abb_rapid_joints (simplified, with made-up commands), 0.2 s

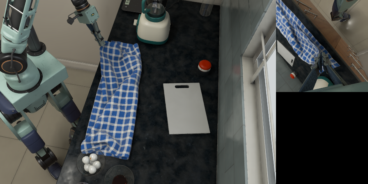R joints -59 25 49 125 -56 59 50, 80 393 99, 45 7 -89, -89 -7 -46, 2. Torso joints 405. Camera 818 -171 1029, -36 42 -83, 73 68 3
MoveAbsJ [-58.9,24.7,49.3,124.7,-55.9,59.2,50.4], v10, fine, tool0;
g_MoveTo 1.6;
Set_torso [404.8];

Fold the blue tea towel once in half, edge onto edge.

MoveAbsJ [-70.3,32.1,44.5,117.1,-60.3,69.2,61.4], v300, fine, tool0;
g_MoveTo 0.0;
